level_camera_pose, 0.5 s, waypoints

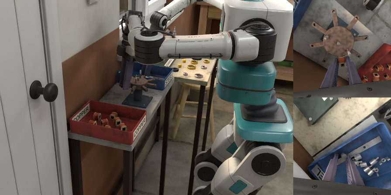R 16 588 1473, -19 98 6, 46 14 -88, 24. L -69 534 1184, -13 99 -7, 47 0 -88, 22. Base. Camera 619, 2 44 90, 100 -4 0
R504647618481598506546514412024 L483633546487599493547500412022 B500500500

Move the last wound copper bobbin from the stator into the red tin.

R504645618481598506546514412022 L482633546487599493547500412000
